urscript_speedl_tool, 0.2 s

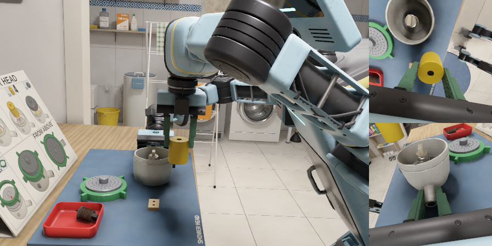R -66 376 931, 4 42 -91, -100 1 -4, 21. L 2 260 788, 0 100 0, 100 0 3, 47. Base. Camera 1254, 1 26 97, 100 -6 0

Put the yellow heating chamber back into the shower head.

speedl(in_tool([0.000, 0.000, 0.000, 0.00, 0.00, 0.00]), a=5) # right
rq_move(255) # right
speedl(in_tool([0.144, -0.120, -0.078, 0.00, 0.00, 0.00]), a=5) # left
rq_move(169) # left
set_base([0.000, 0.000, 0.00])
